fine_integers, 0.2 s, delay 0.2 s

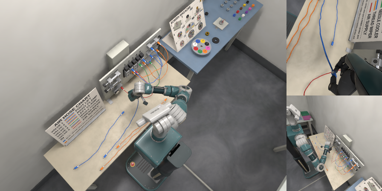R 383 -217 166, 0 -54 -84, 37 78 -50, 2, tips 18 34 106, 18 57 108, 6 45 62, -10 43 56, -22 42 51. Base. Camera -30 269 1702, 23 -31 -92, -73 -68 4
38257,-21728,16645,5540,28571,-8414,230,1812,3405,10624,1838,5750,10778,641,4521,6246,-983,4284,5567,-2187,4197,5081,0,0,0

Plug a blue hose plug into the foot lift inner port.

45900,-20641,20522,1322,26962,-4057,39,1909,4805,9819,2128,4450,9975,644,4444,6309,-998,4260,5614,-2150,4204,5099,-3,1,-3
